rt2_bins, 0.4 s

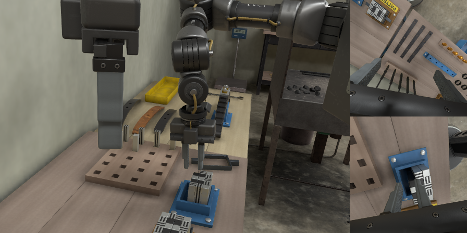R 407 -250 107, -10 4 -99, -92 38 10, 26. L 613 156 406, 0 0 -100, 0 100 0, 110. Base. Camera 608 494 537, -17 -91 -36, -98 16 8

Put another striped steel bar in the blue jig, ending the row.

0 141 70 134 126 123 128 195 128 128 128 128 128 128 0 128 128 128
